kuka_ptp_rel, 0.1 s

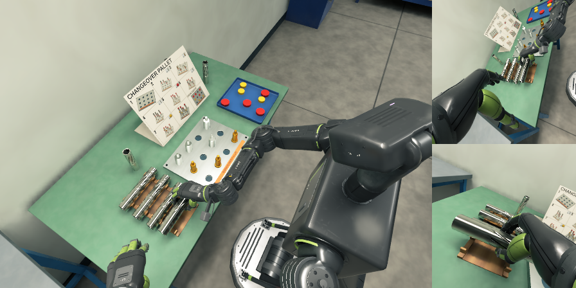R joints 55 3 -82 99 2 -82 93, 468 153 97, 26 31 -92, 96 0 27, 33, tips 15 22 124, 23 70 125, 6 69 125, -10 43 56, -22 41 51. L joints 101 91 -72 108 115 -83 -23, 371 387 337, 0 -1 -100, -71 71 -1, 96, tips 15 12 123, 21 -106 124, 4 -106 125, -13 -107 122, -28 -104 102. Torso joints 448. Base. Camera 194 352 977, 28 -48 -83, -86 -50 0

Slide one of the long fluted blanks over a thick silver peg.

R: PTP_REL {A1 2.02, A2 0.05, A3 1.89, A4 1.59, A5 2.46, A6 -2.38, A7 -2.39}
R: GRIP(17.8)
L: PTP_REL {A1 -0.13, A2 0.11, A3 -0.13, A4 0.14, A5 -0.04, A6 0.25, A7 -0.08}
SET_torso({t1 1.4})
